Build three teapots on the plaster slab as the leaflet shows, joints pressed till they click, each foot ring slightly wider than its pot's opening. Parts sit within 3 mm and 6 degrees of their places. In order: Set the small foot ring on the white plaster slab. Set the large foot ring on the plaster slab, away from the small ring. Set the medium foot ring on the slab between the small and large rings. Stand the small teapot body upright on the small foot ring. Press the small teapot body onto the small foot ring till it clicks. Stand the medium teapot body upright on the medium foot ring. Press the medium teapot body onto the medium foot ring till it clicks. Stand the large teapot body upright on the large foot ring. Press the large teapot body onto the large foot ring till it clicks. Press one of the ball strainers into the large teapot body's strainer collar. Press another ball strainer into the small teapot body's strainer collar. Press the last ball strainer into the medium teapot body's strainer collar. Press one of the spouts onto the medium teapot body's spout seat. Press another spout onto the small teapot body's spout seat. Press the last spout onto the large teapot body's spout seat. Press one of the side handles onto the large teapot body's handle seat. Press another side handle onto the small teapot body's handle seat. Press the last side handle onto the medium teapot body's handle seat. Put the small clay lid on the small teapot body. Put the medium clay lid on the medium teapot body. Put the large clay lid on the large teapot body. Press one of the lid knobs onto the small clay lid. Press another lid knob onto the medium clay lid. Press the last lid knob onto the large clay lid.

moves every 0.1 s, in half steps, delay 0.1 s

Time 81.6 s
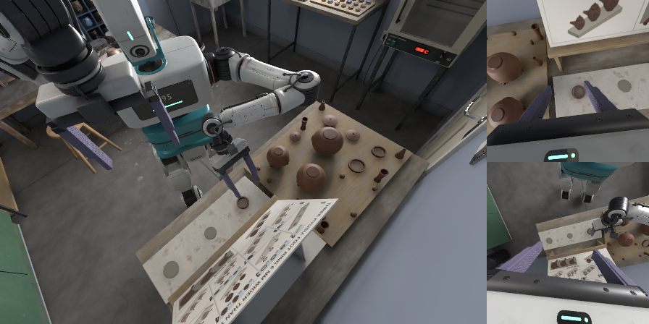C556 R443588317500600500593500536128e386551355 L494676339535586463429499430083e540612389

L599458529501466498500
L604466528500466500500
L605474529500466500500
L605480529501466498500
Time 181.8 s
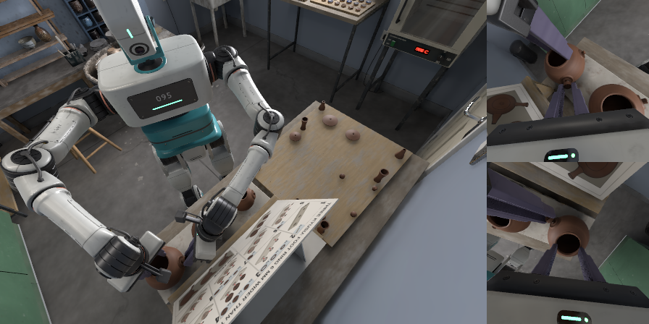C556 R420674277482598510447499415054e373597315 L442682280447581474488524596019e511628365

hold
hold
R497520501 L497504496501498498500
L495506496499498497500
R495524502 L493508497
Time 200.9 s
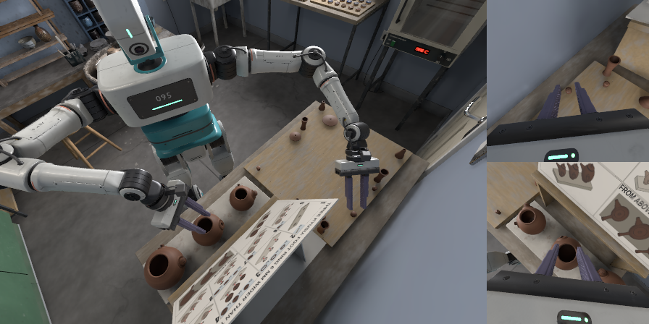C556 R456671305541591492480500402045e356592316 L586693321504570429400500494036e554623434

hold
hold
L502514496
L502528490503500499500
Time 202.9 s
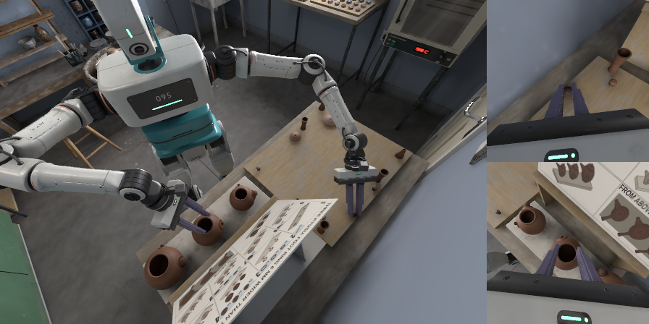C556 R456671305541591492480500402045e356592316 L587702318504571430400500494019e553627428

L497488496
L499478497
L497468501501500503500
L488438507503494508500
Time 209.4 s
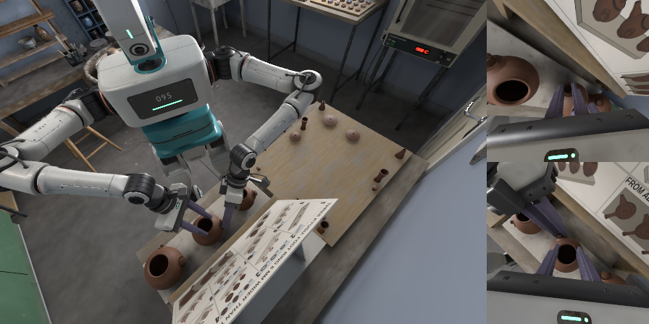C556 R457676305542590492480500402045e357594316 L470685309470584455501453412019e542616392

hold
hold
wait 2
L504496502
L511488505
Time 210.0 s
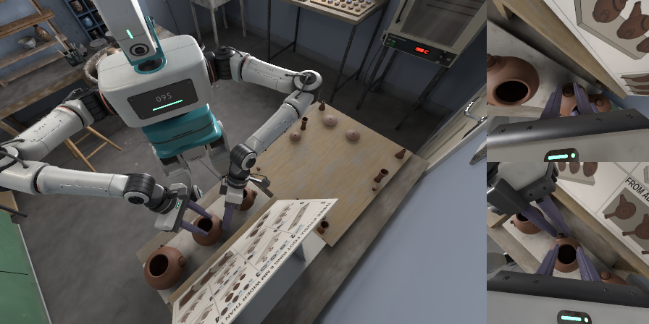C556 R457676305542590491480500402045e357594316 L471685308470584455501453412030e542616392

L518480508
L525472512500502500519e513480524
L534446516502506492500
L544418523501512483500
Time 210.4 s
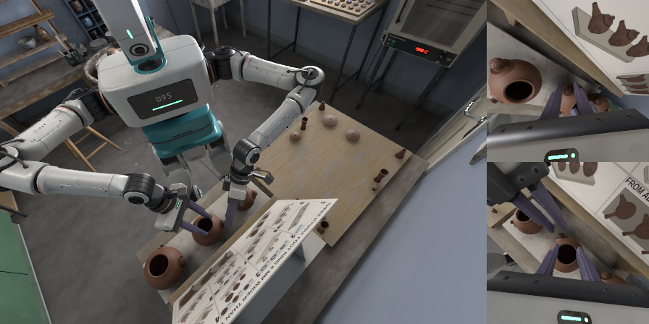C556 R457676305542590492480500402045e357593316 L474681310469584455500453412030e544614396

L550406525499516478500
L555408528499518473500
L560412532500520471500
L565416535501520470500
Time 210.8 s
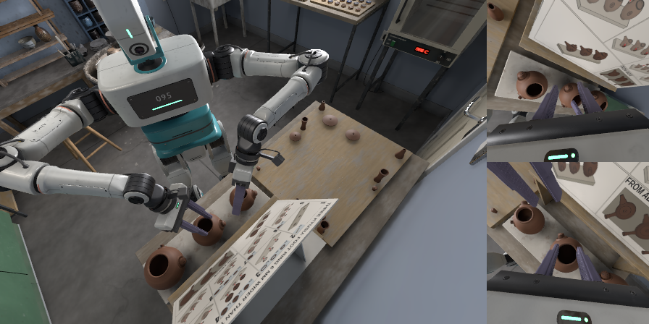C556 R457676305542590491480500402045e357593316 L485662316478588458484454413049e547604403

L573422536501520470500e507462541
L581434540500520471500e508470548
L592456545500520471500
L598484546500520471500
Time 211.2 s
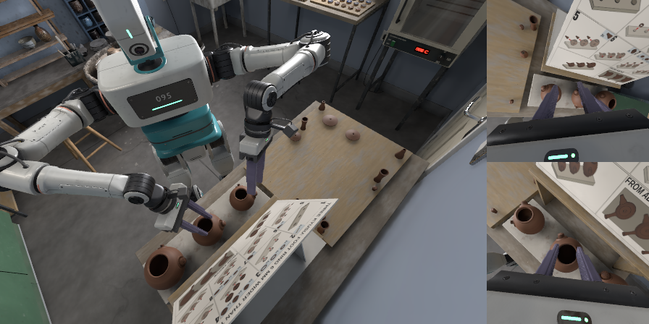C556 R457676305542590491480500402045e357594316 L500645324492591460461460417049e549596412

L596522540500520471500
L587554532501520470500
L571582522501520470500
L556596513500520471500
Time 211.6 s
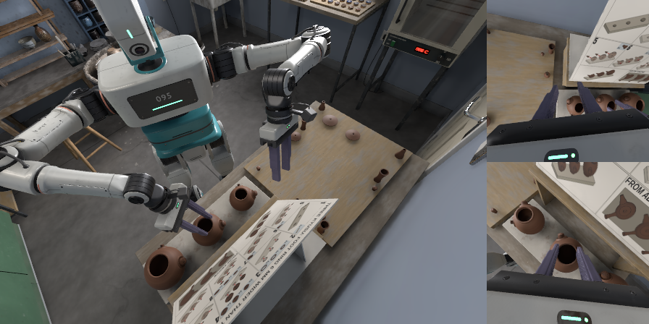C556 R457676305542590491480500402045e357594316 L518646333504591460443469424049e552601425

L544604505500518471500e505526518
L534606498500518471500
L528606493500520471500
L522604490499520473500
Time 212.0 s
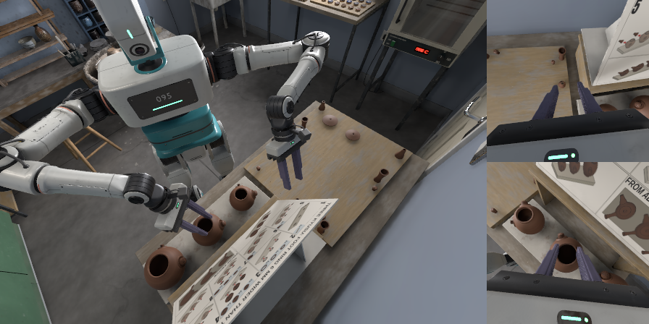C556 R457676305542590491480500402045e357594316 L531670335520589458426486435049e554608429

L513584491498516477500
L508560493499510484500
L504532495500506491500
hold
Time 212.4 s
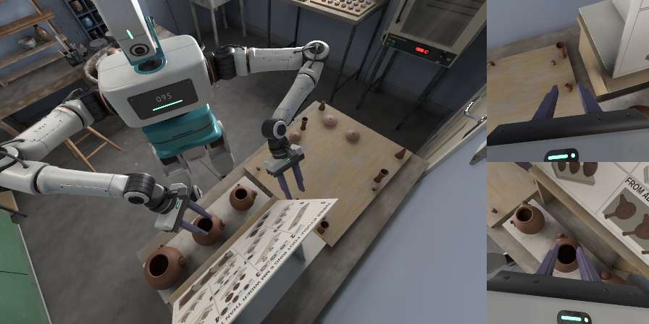C556 R457676305542590491480500402045e357594316 L534688333529584455417499444049e554614426

hold
hold
hold
hold
L504516495
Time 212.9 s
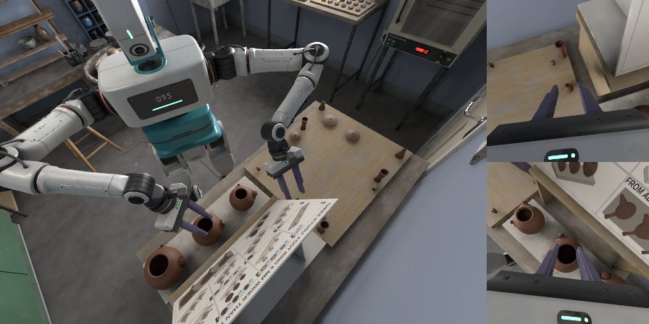C556 R457676305542590491480500402045e357594316 L534689333530584455416500445049e554614425

L508534493500498500500
L507542490e499508484
L507540490e498506486
L504534491e499506488
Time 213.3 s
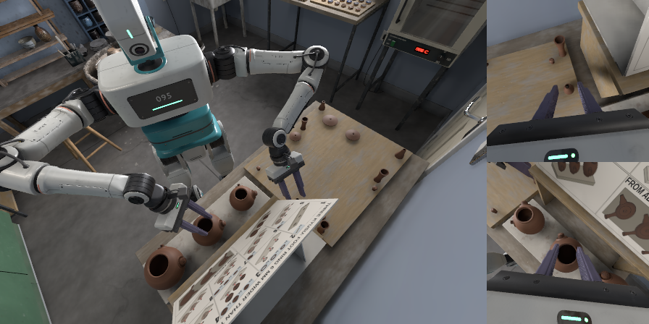C556 R457676305542590491480500402045e357594316 L536696332530584455417500445049e554616423

L504528491
L503522495
L504514497
hold
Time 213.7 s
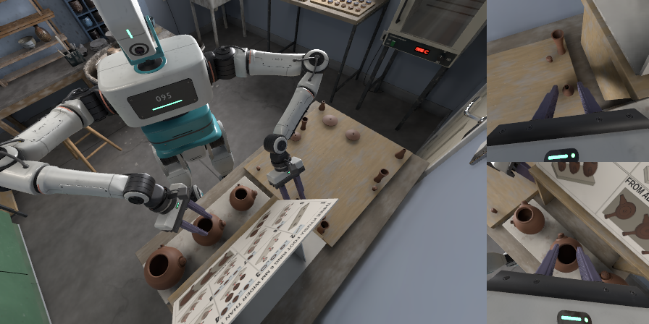C556 R457676305542590491480500402045e357593316 L537702330530584455417500445049e553617420

L501502498
L501502498500500500460
L500502500500500500460
L500500500500500500460
L500500500500500500461
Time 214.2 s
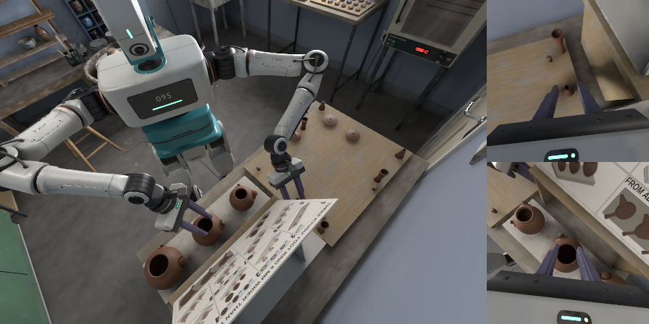C556 R457676305542590491480500402045e357593316 L537702330530584455417500445039e553618420

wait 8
L500500500
hold
hold
L498494499
L498488499
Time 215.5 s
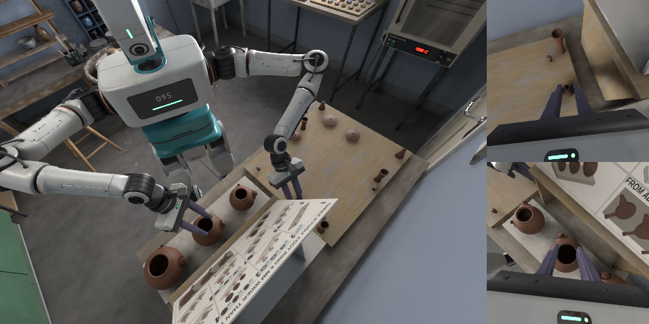C556 R457676305542590491480500402045e357593316 L537702330530584455417500445028e553618420

L499480497
L498470499501500503500
L495444502499498511500
L488420507500494520500
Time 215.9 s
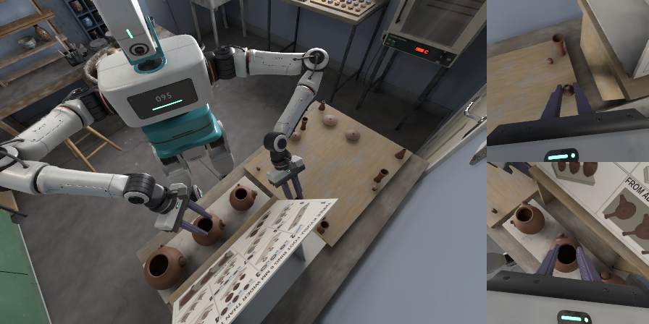C556 R457676305542590491480500402045e357593316 L536698330530584455417499445028e553616421

L477414516501492527500
L466416522501490531500e503476541
L454422527500490533500e501480540
L444428531501490536500e499484535
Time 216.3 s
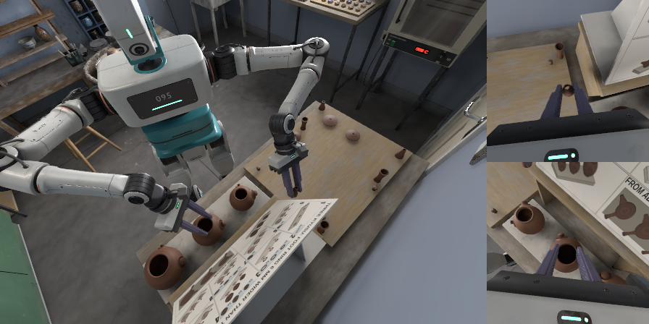C556 R457676305542590492480500402045e357593316 L531680334516588456422484440028e554612430

L434436529501488536500
L423444519502488534500
L415460498500490533500
L413476475499490535500
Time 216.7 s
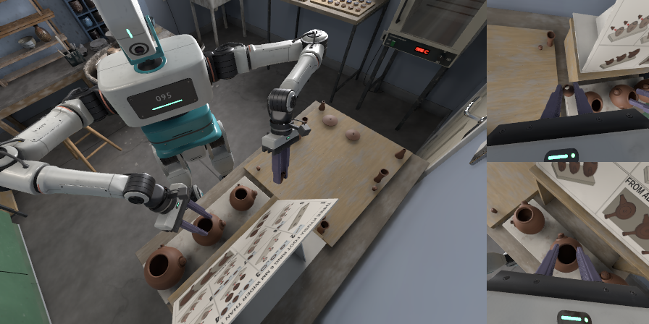C556 R457676305542590491480500402045e357593316 L517665339497590456434465434028e554609436

L416494454501490536500
L423508438500490533500e494492438
L431522430499490535500
L438530429499490535500
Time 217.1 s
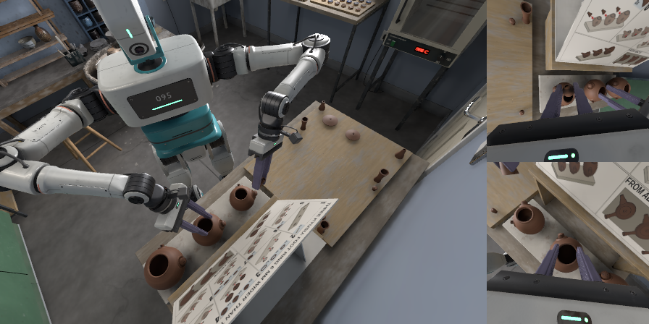C556 R457676305542590491480500402045e357593316 L499663331477587455450450429028e553607425

L443542434497488534500
R500508500 L443548438498488532500
R500512500 L443556447498488532500
R500518500 L445562457498490532500
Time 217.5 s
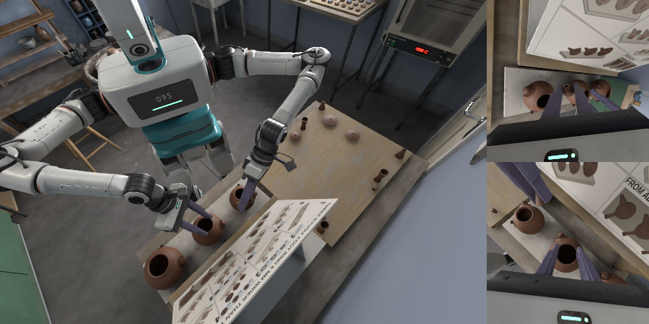C556 R457676305542590491480500402045e357594316 L485671316460578453470440426028e551612412

L458556472498492528500
L473542483500494520500
L486524491499496511500
L497510496499498502500
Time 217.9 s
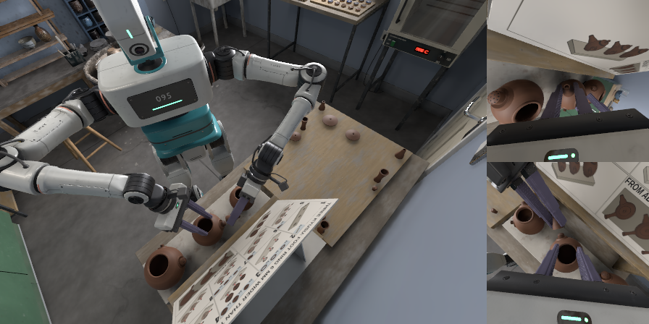C556 R457676305543590491480500402045e357594316 L475682310448569449488435425028e549621406

hold
hold
hold
hold
hold
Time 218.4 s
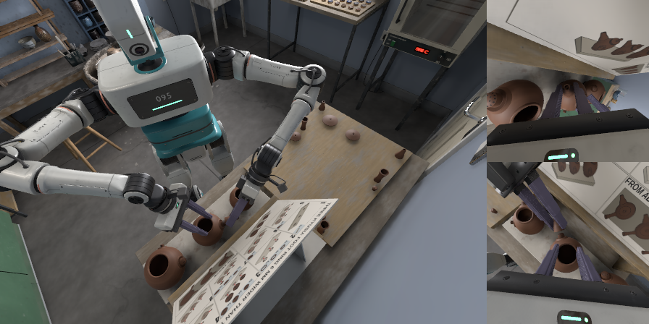C556 R457676305543590491480500402045e357594316 L475683309448568449489435425028e549622406

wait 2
R497528501500500504500 L497504496
R496536500502500505500 L494506495
R494542499504500506500 L489508495
R493548501 L487508494e496496489
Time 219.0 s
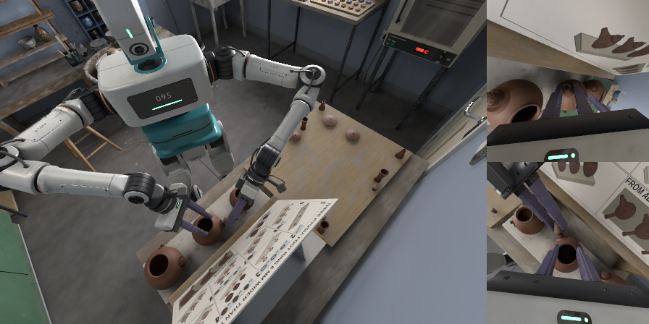C556 R457676305542590491480500402045e357594316 L474683309448568448489435425028e549622406

R493548501 L487510494e496494489
R493548501503500508500 L488508492
L490508493
L490508493
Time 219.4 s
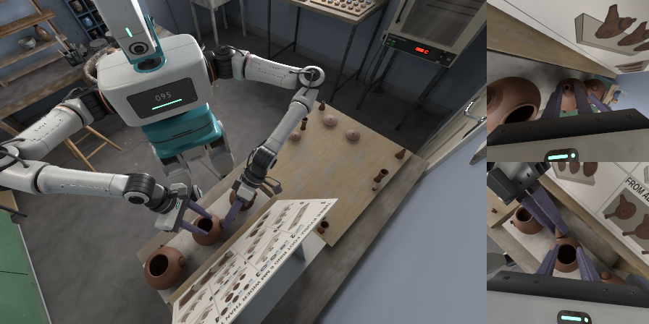C556 R457676305542590491480500402045e357594316 L471685308448568448489435425028e548621403

R497548501502500505500 L483510494501502503500
R499548502 L477514493
R503546504503500504500 L468520494503504504500
R506546505 L460524492
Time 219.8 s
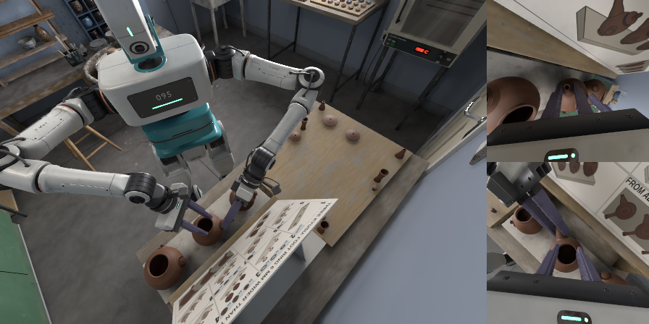C556 R457676305541591491480500402045e358594316 L470685308448568448489434425028e547622402

L460524492
hold
hold
R503546504 L471518495501504503500
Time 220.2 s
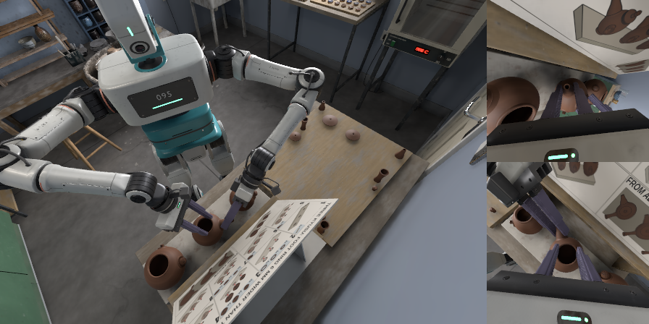C556 R457676305541591491480499402045e358594316 L470685308448568448489435425028e547622401

R499546502 L482512496501502503500
R496546500 L491508496501500503500
R494546499500500504500 L499504497
R492546498 L503502499
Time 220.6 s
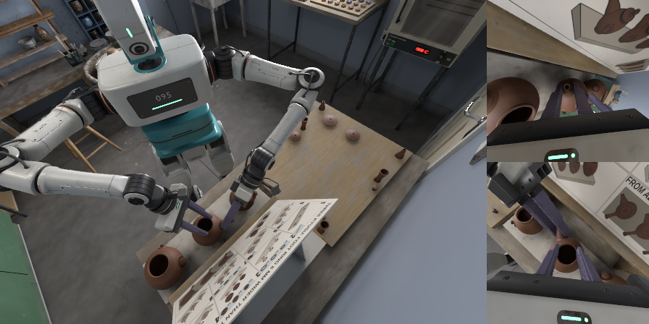C556 R457676305542590492480501402044e357594316 L470685308449568448488434425028e547622402

L505500498
R492548498 L507500499500498500500
hold
hold
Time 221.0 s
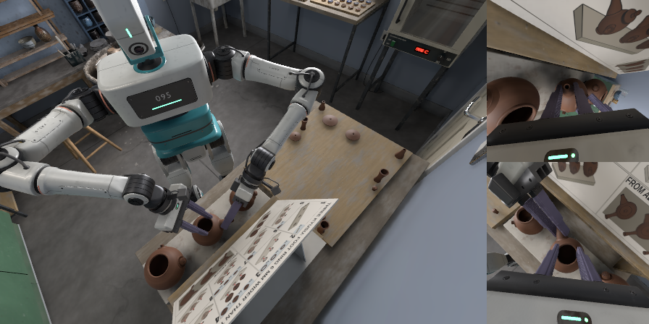C556 R457676305543590493481501402044e357595316 L470685308449568448488434426028e547622402

hold
R494526499497502505500 L504500497
R496510498498502504500 L501502498500500500514
R498506499
R500506500497500501500
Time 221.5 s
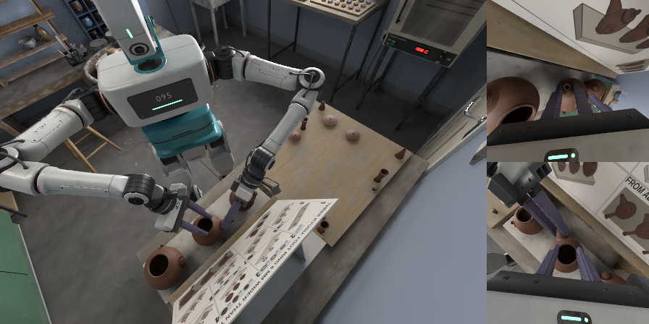C556 R457676305542590492480501402045e357594316 L470685308449568448488434425028e547622402

hold
hold
hold
R498504499 L500500500
R500496500502498501500 L509494504
